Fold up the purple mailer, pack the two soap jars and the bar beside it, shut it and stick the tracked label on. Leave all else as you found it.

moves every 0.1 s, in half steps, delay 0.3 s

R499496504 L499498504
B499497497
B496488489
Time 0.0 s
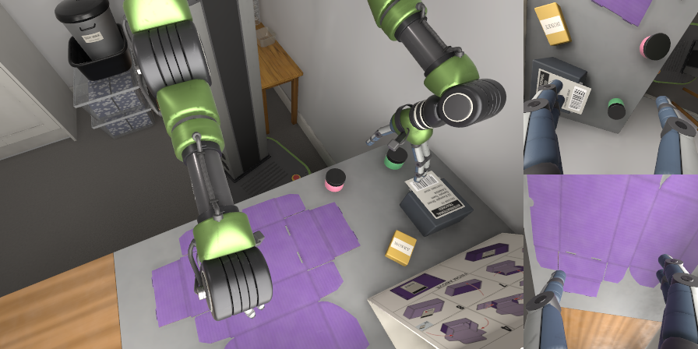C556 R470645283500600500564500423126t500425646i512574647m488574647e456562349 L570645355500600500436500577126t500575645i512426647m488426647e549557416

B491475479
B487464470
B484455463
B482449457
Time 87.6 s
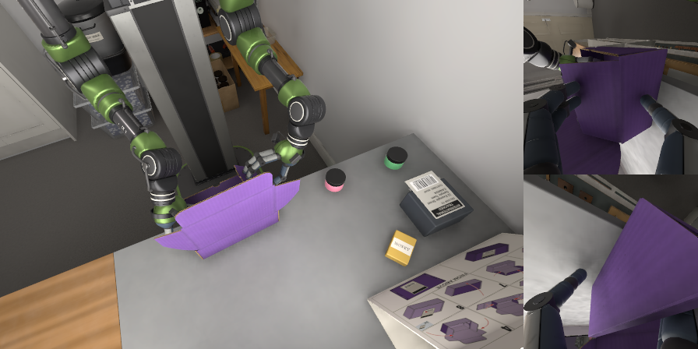C556 R433683324535591480558496581068t500457645i512542646m488542646e369602410 L480666356427550454554584507084t500551645i512449646m488451647e472602454

L488518497506490459500t500481498i500518500m500514499
L490518498506488457500t500479497i500521499m500517499
L494518498503488460500m500513499
L496520499500490468500i500512499m500508499
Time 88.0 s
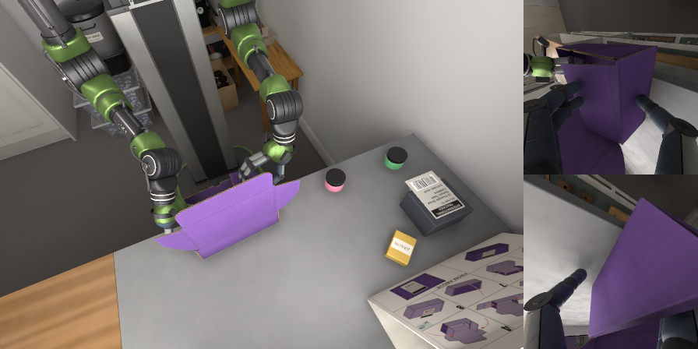C556 R433683324535591479558496581068t500457645i512542646m488542646e369602410 L479669356444568452571569513067t500540645i512455647m488459646e471601460

L498522499497492475500t500491500m500505500
Ri500507502 L499526502495494481500t500497501i500504500m500500501
L501526503492498488500
Ri500507503 L501528503492500493500i500503500
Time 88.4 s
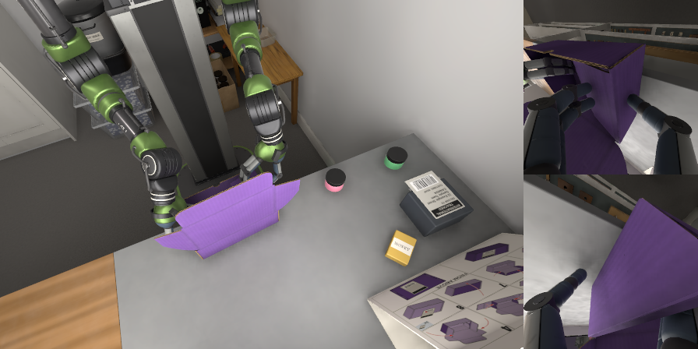C556 R433683324535591480558496581068t500457645i512542646m488542646e369602410 L479672356462578450583553519044t500530644i512467646m488472645e472601463

L503528503491500494500m500499500
L505528504491500494500
Ri500507502
L503514503t500496499i500508499m500504499
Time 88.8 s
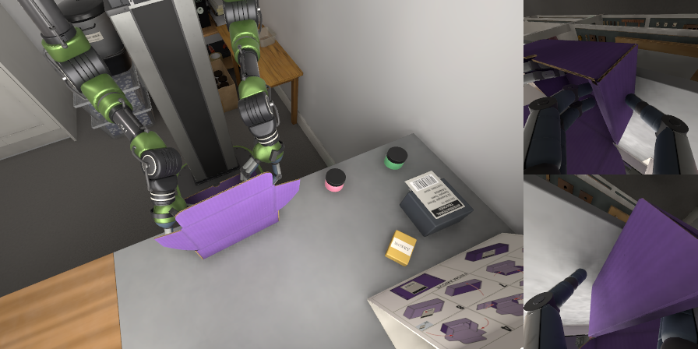C556 R433683324535591479558496581068t500457645i512542647m488542646e369602410 L479675356467577446586548517043t500529645i512467646m488471646e473600465

Lt500495499i500509499m500505499
Lt500494499i500510499m500505499
L502504501500500500500t500494499i500510499m500505499
Lt500493499i500510499m500505500
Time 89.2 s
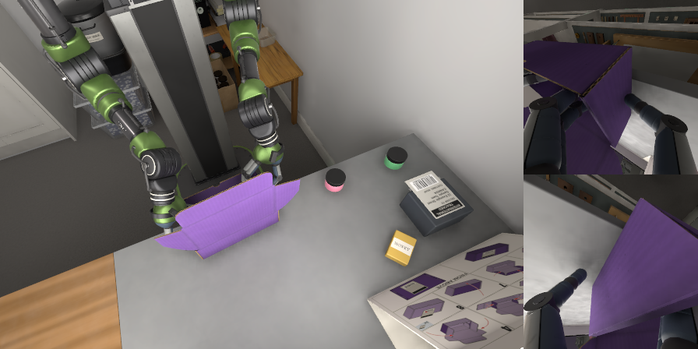C556 R433683324536591480558496581068t500457645i512542647m488542646e369602410 L480677356468576443587548516039t500527644i512469646m488473646e473600466

Ri500508501 Lt500496499i500507499m500503500
Lt500498500i500505500m500501501
Lt500499500i500503500m500499500
L500502496509494493500t500497500i500505500m500501500
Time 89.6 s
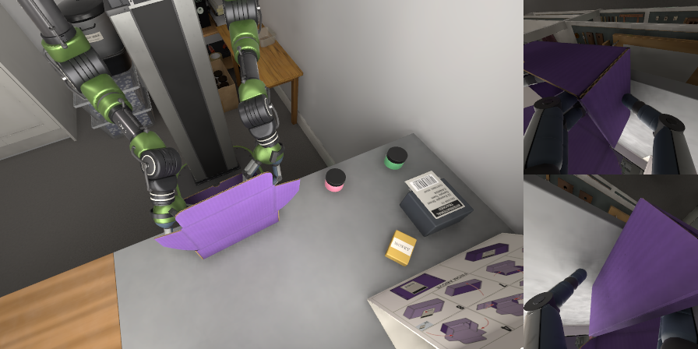C556 R433683324536591480558496581068t500457645i512542647m488542646e369602410 L480678356469576443587547516032t500524644i512473646m488477645e473600466

L499504487523486479500t500494499i500507499m500502499
L499504480538480470500t500491498i500509498m500505499
L497506480546480465500t500493498
L497508480549480464500t500493498i500508498m500505499
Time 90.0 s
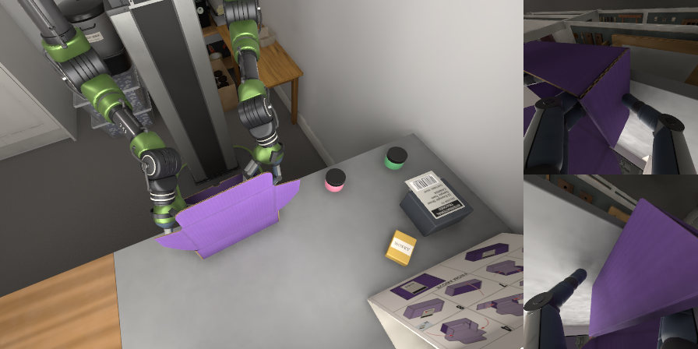C556 R433683324535591479558496581068t500457645i512542647m488542646e369602410 L480678356473580446588543520031t500523644i512473646m488477646e474601465

Ri500508501 L494510483547482463500t500496500i500505500m500503500
L493510484542484465500t500498500i500502500m500501500
L494510487535488467500t500499501i500499501m500499501
L497506490526492474500t500492497i500504499m500504499
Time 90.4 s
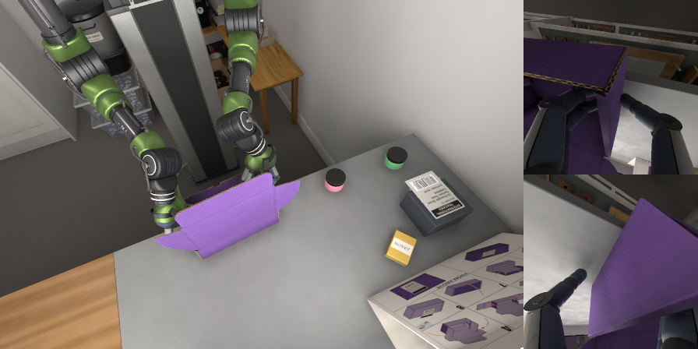C556 R433683324535591479558496581068t500457645i512542647m488542646e369602410 L480679355493593464591521536023t500520643i512479645m488481645e475602453

L501504496t500482493i500511497m500511497
L504502500504498495500t500481492i500512496m500512496
L507500503499500504500t500480492i500514496m500513496
L509500504496502509500t500479492i500514496m500514496
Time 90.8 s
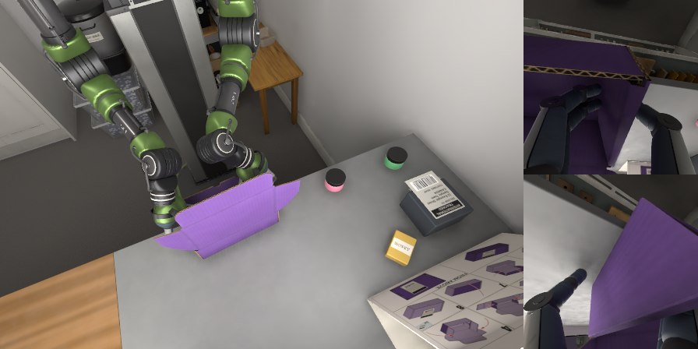C556 R433683324535591479558496581068t500457645i512543646m488542646e369602410 L480681353513598483590496544024t500521644i512479645m488481645e472601436

Ri500507502 L509500504494504515500t500479491i500515495m500514495
L511500504490506520500t500481492i500515495m500515495
L511498504488506525500t500480491i500518494m500517494
L510498506483508532500t500480491i500519494m500519493
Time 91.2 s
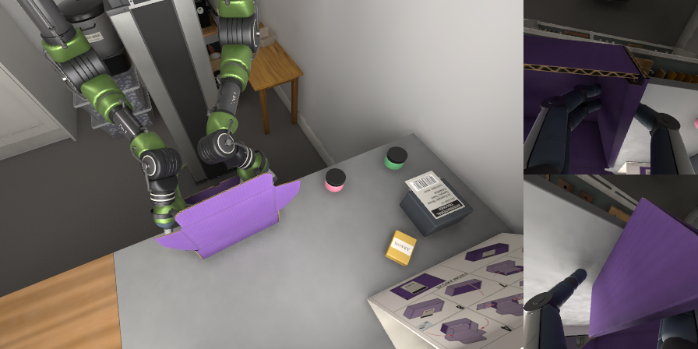C556 R433683324535591479558496581068t500457645i512543646m488542646e369602410 L481681354509598481590501544020t500518643i512480646m488481645e473601438

Ri500506502 L509498506479510541500t500487495i500514496m500514495
L509496506474512548500t500491497i500509497m500510496
L509496506472512553500t500490496i500508497m500510496
L507496505475510546500t500488495i500510496m500511495
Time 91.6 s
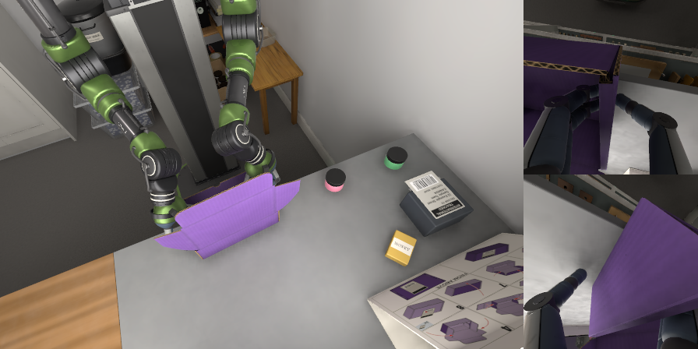C556 R433683324535591480558496581068t500457645i512543646m488542646e369602410 L482681354491596473590520539009t500512641i512486645m488487644e475602446

Lt500494498i500506498m500507497
L502496501490504513500t500491497i500508497m500510496
Lt500492498
Li500508497m500510496
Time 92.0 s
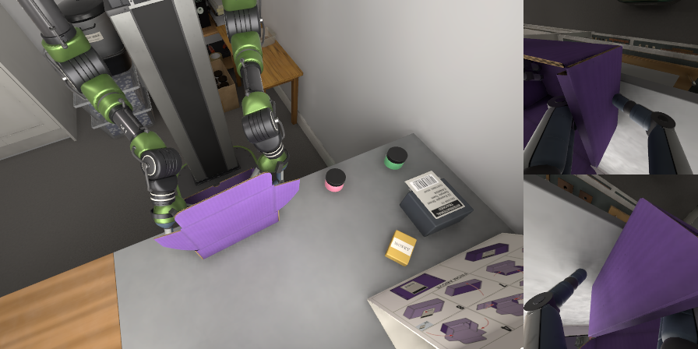C556 R433683324535591480558496581068t500457645i512542646m488542646e369602410 L483680355465586463583547530006t500510641i512488645m488488644e474602453

hold
L500498500499500502500t500493498i500507497m500509496
L500504500498500506500t500495499i500505498m500507497
L500508500t500497500i500503499m500505498
L496500499501500498500t500498499i500501499m500502499
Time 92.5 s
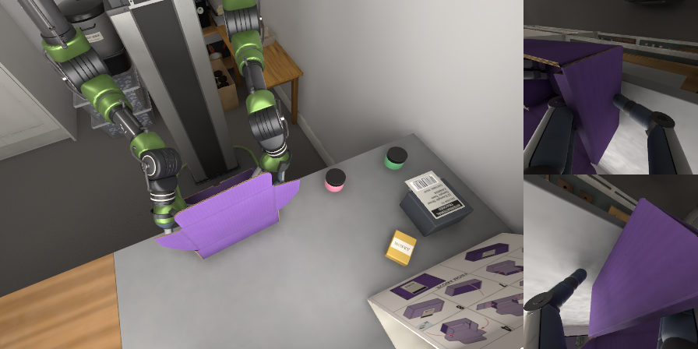C556 R433683324536591480558496581068t500457645i512543646m488542646e369602410 L483680355463585462583548528006t500511642i512488645m488488645e474602453

L491492496507498488500t500500499i500499500m500499500
Ri500507502 L485490494513494473500t500502500i500498500m500498500
L484490491519492462500t500499500i500499500m500499500
Ri500507503 L484496491523488453500t500499500i500499500m500498500
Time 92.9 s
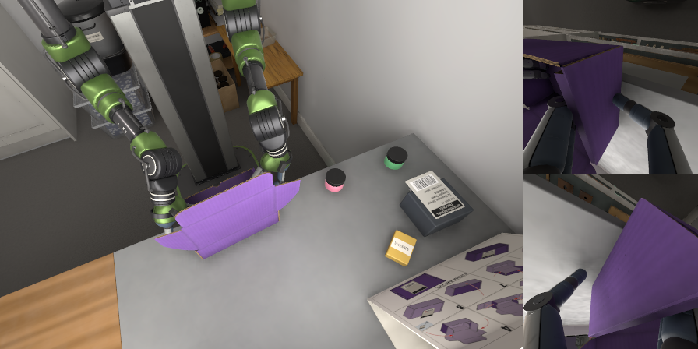C556 R433683324535591479558496581068t500457645i512542646m488542646e369602410 L483680355464585462583548529009t500513642i512487645m488487645e474602453

L485500490525488449500t500500499i500497500m500497500
L485504490525488448500t500499498m500497500
L488506491525488448500t500503501i500501501m500502501
L492506493520490461500t500504502m500502501
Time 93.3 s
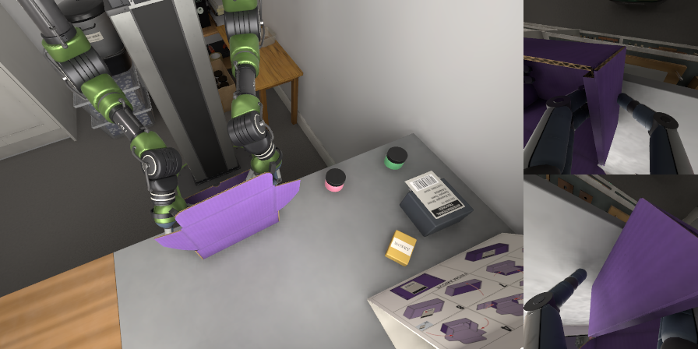C556 R433683324535591480558496581068t500457645i512542647m488542646e369602410 L481680354484594470589527537015t500517644i512486645m488486645e475602449

L498504495512494477500t500504502m500503501
Ri500507501 L504502500504498491500i500504501m500504501
R499518504 L507498503499500502500m500504500
L510500506496502511500i500505500m500505500
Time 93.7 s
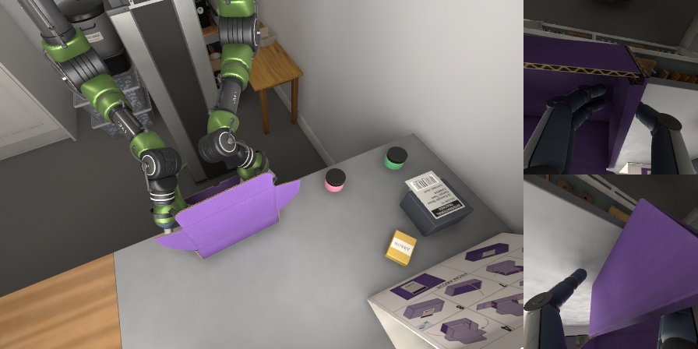C556 R433683324536591480558495581068t500457645i512543647m488542646e369602410 L480681353512598482590497544021t500523645i512485646m488486646e473601436

L510500508493504519500i500506500m500506500
L510498506488506523500i500506500m500505500
L509498506484508528500i500505500m500505500
L509498506481510538500t500493498i500504498m500505498
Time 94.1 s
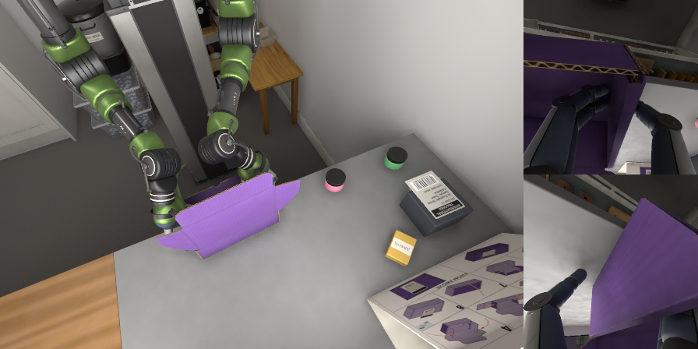C556 R433683324536591480558495581068t500457645i512543647m488542646e369602410 L481681354508598481590502544016t500524646i512490647m488491647e473601439

Ri500505501 L510500508478510545500t500484494i500510494m500511494
L512500509475512552500t500477490i500517490m500517490
L512498507473512552500t500480490i500518490m500518489
L510496506478510539500t500481492i500519490m500520490
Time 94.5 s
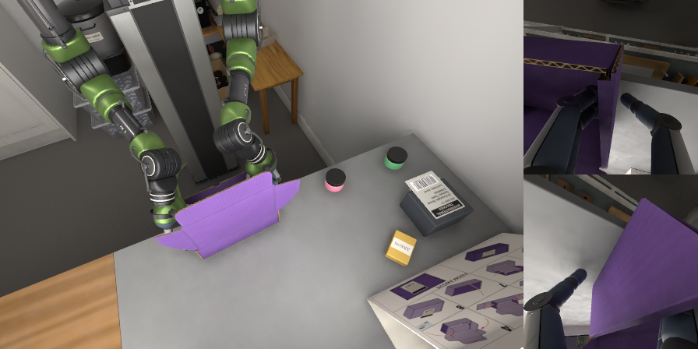C556 R433683324536591480558495581069t500457645i512544647m488542646e369602410 L482681354487595472590523538006t500518644i512494646m488494647e475602447

Ri500503502 Lt500482493m500520489
Ri500502502 Lt500483493i500520489
Ri500501502 Lm500521488
hold
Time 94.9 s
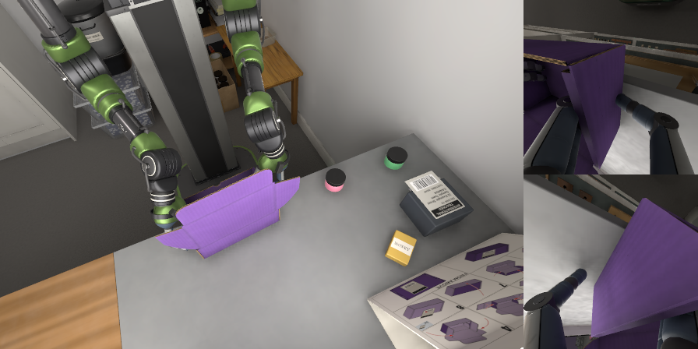C556 R433683324536591480558495581069t500457645i512545646m488542646e369602410 L483681355465586463583547529004t500515642i512494646m488494647e474602452

Ri500500502
Ri500499502 L502500501496502505500t500486495i500517491m500518490
L502504501493502512500t500488496i500515492m500517491
Ri500498502 L504510501491504516500t500490497i500514493m500515492
L504516501t500491498i500513494
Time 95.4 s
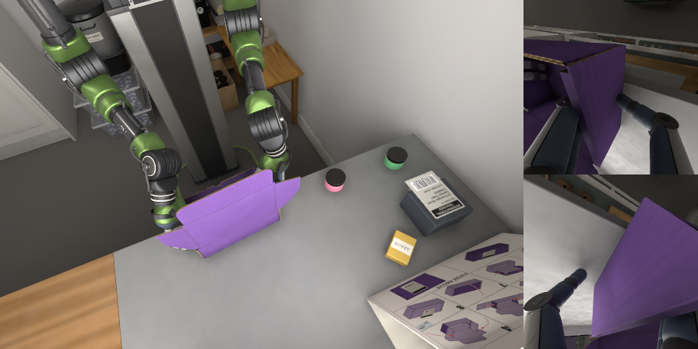C556 R433683324536591480558495581069t500457645i512545646m488542646e369602410 L483681355464585462583548529004t500515642i512494646m488495647e474602453

Ri500497502 L504522501t500492498i500513494m500514493
L502526501t500493499i500513495m500513493
Ri500496502 L501528503t500492498i500512495m500512494
L501530503
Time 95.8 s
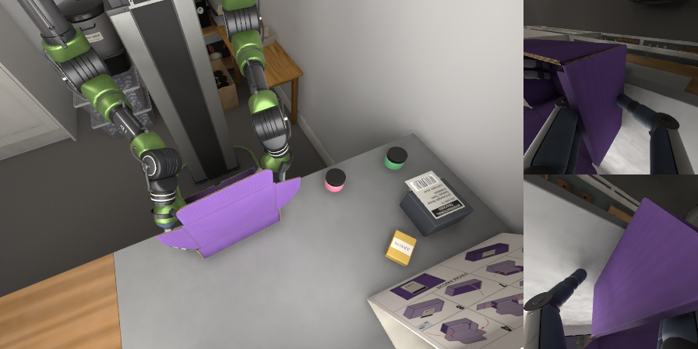C556 R433683324536591479558495581069t500457645i512545647m488542646e370602410 L483681355460583460581552527005t500515642i512492646m488494647e474602453

Ri500495502 L501530503t500493499i500513496m500512495
hold
hold
Ri500495501 L499532502
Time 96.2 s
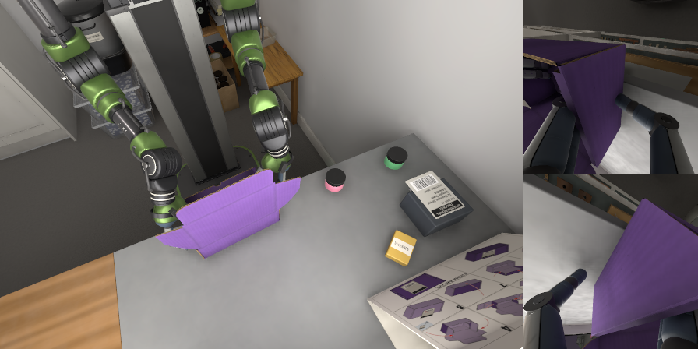C556 R433683324536591479559495581069t500457645i512544647m488542646e370602410 L483681355460583460581552527005t500514641i512491646m488493647e474602452

Ri500494501 L499536502
hold
L499536502
Ri500494500
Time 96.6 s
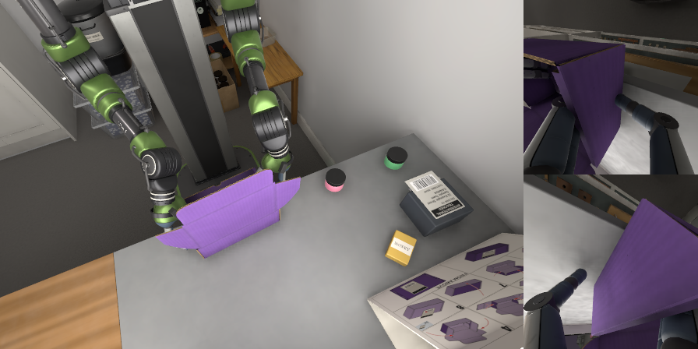C556 R433683324536591479559495581069t500457645i512544647m488542646e370602410 L483681355461583460581552527006t500514641i512490646m488493647e474602452

Ri500493500
hold
hold
Ri500492501 L499540502
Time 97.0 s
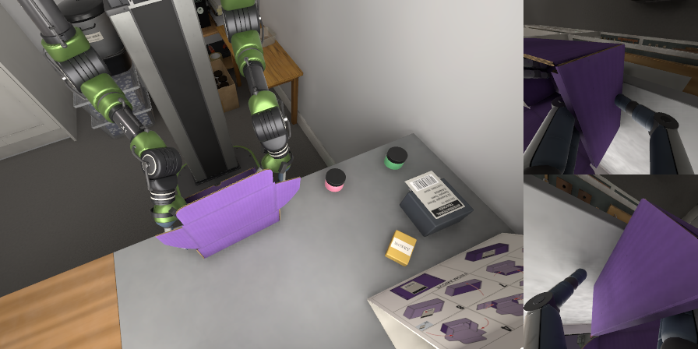C556 R433683324536591479559495581069t500457645i512544647m488542646e370602410 L483681355461583460581551527005t500513641i512490646m488492647e474602452

L499542502
L499542502
Ri500491501
hold
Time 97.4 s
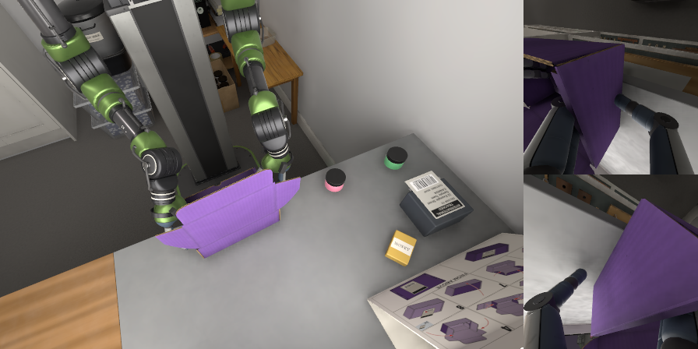C556 R433683324536591479559495581069t500457645i512544646m488542646e370602410 L483682355461583460581551527005t500513641i512489646m488492647e474602452

hold
R514506497498492506500i500490501 L500522504497502503500t500490498i500520493m500518492
R531496493496484505500 L500506506495502496500t500488496i500522491m500520490
R532488491 L498500506494500487500t500488496
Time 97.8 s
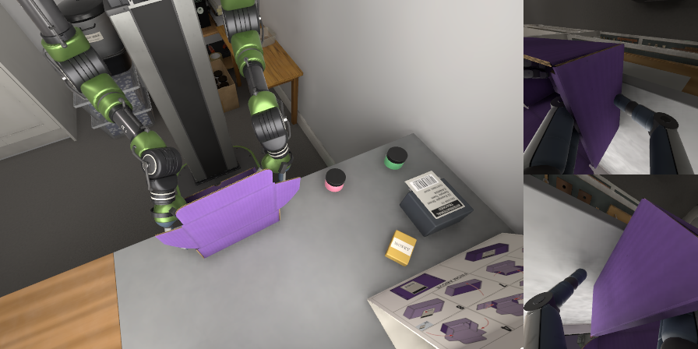C556 R433683324536591479559496581069t500457645i512544646m488542646e370602410 L483682355461583460581551528005t500512640i512488646m488492647e474602452

R523484490 L499498502492500482500
R516486483i500497500 L506498485491500484500
R513490473497502501500i500502500 L513498467493504491500t500487495
R516496459500506500500i500506499 L522498446495506496500
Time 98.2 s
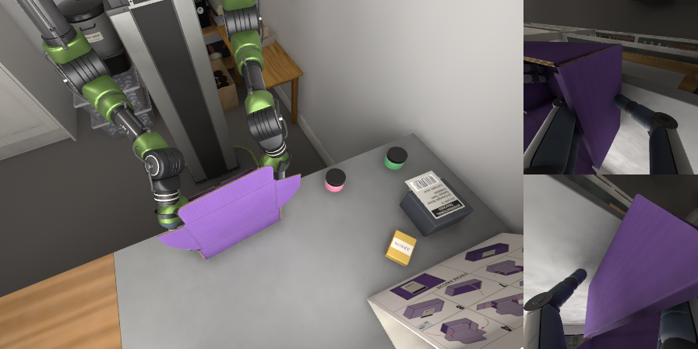C556 R437682323536591480553497584064t500457645i512535647m488542646e370602409 L484681355468586460585545528003t500512641i512491646m488493647e474602455

R518500449500508500500i500507499 L529500434498508499500
R522502446500510500500 L529500432498508499500
R519502454i500503500 L526500439498508499500
R512508470500506500500 L517500462
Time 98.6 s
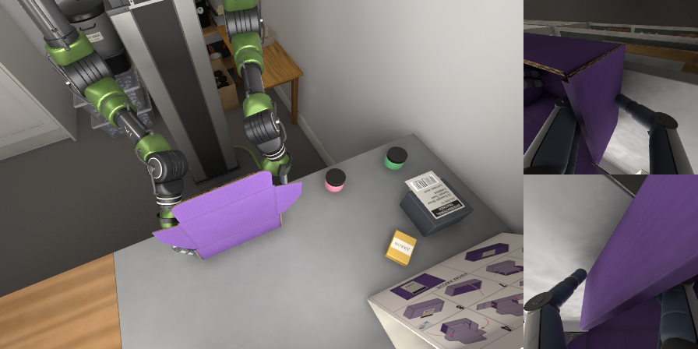C556 R440680317535591479555498583066t500457645i512539647m488542646e375602404 L487681348471586458587542525003t500513641i512493646m488493647e475602449

R505516487 L509498482499504502500t500490496i500513495m500515493
R501520496 L502492494503504514500t500496499i500505499m500505498
R499520502 L499482497507506526500t500501500i500499500m500499500
L497474497507504525500t500502500i500498500m500498500
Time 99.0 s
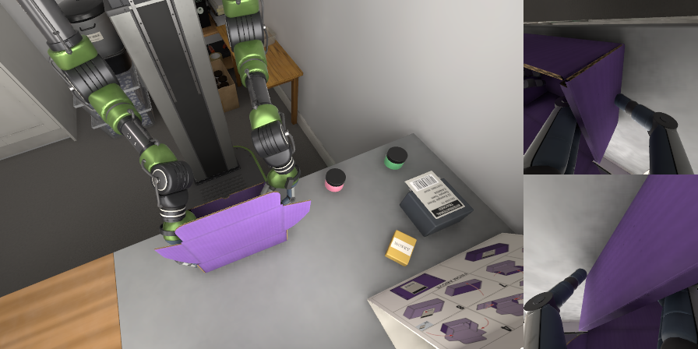C556 R442682311534591478558498581068t500457645i512542647m488542646e379602399 L490681340469586460588542522004t500513641i512492646m488493647e476602441

R497514501 L495470496504504517500t500498499i500500499m500500499
L493458497501502509500t500498499i500499499m500499499
L492446499498502506500t500503500i500493500m500493500
Ri500501502 L499428502t500511502i500486501m500484500
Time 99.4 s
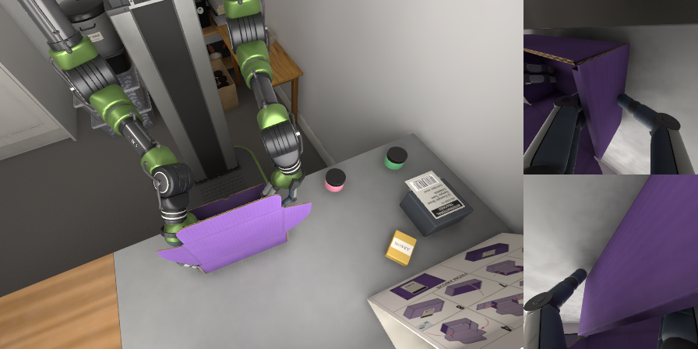C556 R442683311535591479558497581068t500457645i512542645m488542646e380601398 L490678340458583464583551522010t500518642i512491646m488491647e478601437

L509420506498502506500i500490501m500489500
L520430510496500509500t500518502i500486500m500485499
Ri500500502 L528446511496500516500t500520501i500481500m500482500
L536458512494498519500t500523501i500475500m500476500
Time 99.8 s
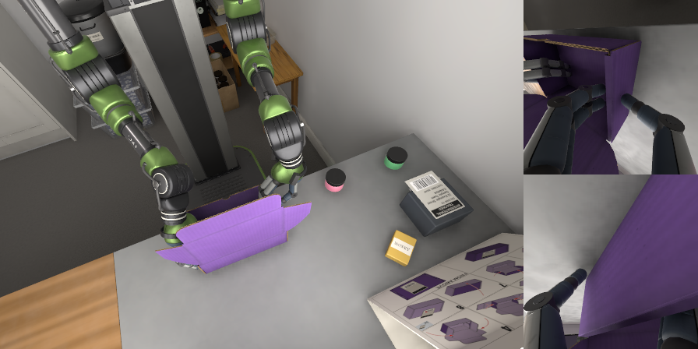C556 R442683311535591479558496581068t500457645i512543646m488542646e380601398 L490667340456582463582554520029t500527644i512481647m488480647e477601439

L542458514495498524500t500515500i500480500m500481500
Ri500500502 L551456514494498526500t500506500
L555454513493498529500t500498500
Ri500500503 L565454511492498531500
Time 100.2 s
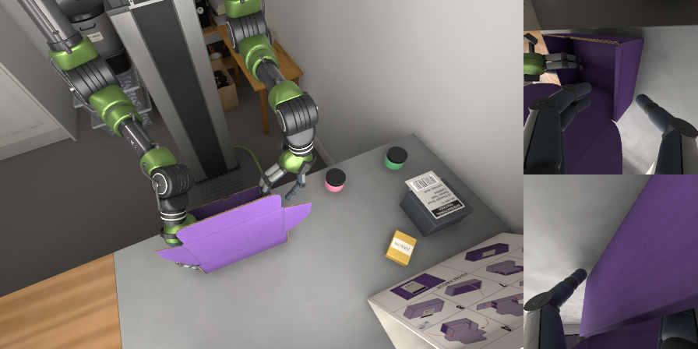C556 R442683311535591479558496581068t500457645i512543646m488542646e380601398 L495659342448576461576562519076t500551646i512457647m488457647e478602440

L571458507491498533500
L578462499491498533500
Ri500500502 L582470490490496535500
L582474477490496535500
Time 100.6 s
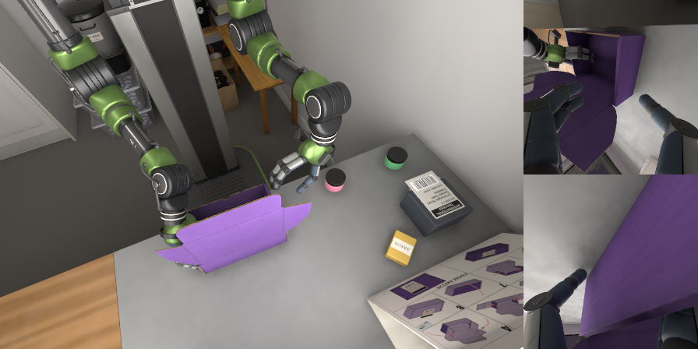C556 R442683311535591479558496581068t500457645i512543647m488542646e380601398 L505651343436564457564575517079t500549646i512453647m488453647e482601437

L580478467492496536500
L569480452492498536500
L556482441491498533500
L534484432492496531500
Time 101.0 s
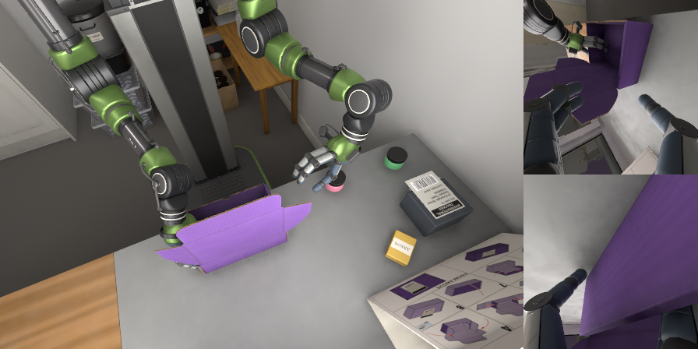C556 R442683311535591480558496581068t500457645i512542647m488542646e380601398 L518646340426548453547587514079t500549646i512453647m488453647e493598428

Ri500500501 L513486430492496531500
L493488432493496529500
L479490440494496526500
L473492448495498524500
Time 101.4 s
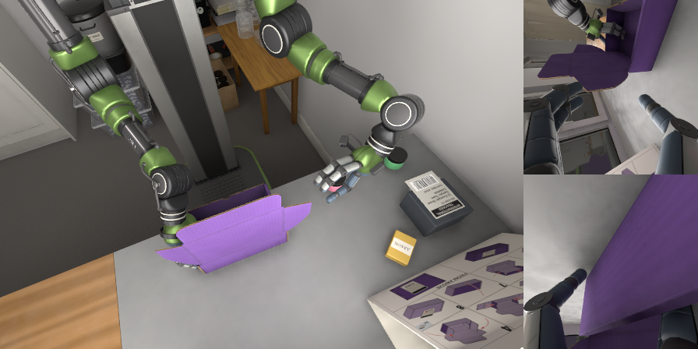C556 R442683311535591480558496581068t500457645i512542647m488542646e380601398 L525643329419530450529595511079t500549646i512453647m488453647e506590416

L471494458494498519500
L479496472
L488498487498498506500
hold
